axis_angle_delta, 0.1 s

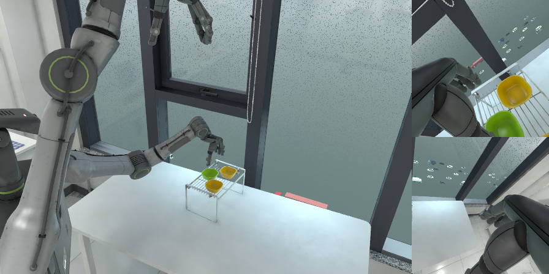R 508 73 939, 0 0 -100, 100 0 0, 114, tips 18 -13 147, 25 124 148, 5 125 149, -15 125 145, -33 123 122. L 801 557 249, 1 1 -100, -78 -62 -2, 105, tips 18 6 148, 25 -117 149, 5 -117 149, -15 -118 145, -33 -118 125. Camera 305 -759 1093, 28 84 -46, 95 -31 1

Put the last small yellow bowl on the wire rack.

right position: 0.0 0.0 0.0; rotation: 0.84 -0.49 0.22 0.1
left position: -5.8 2.3 1.3; rotation: -0.58 0.80 -0.13 0.9; gripper: 10.5; thumb: 0.0 0.0 0.0; index: 0.0 0.0 0.0; middle: 0.0 0.0 0.0; ring: 0.0 0.0 0.0; little: -0.1 0.0 0.0
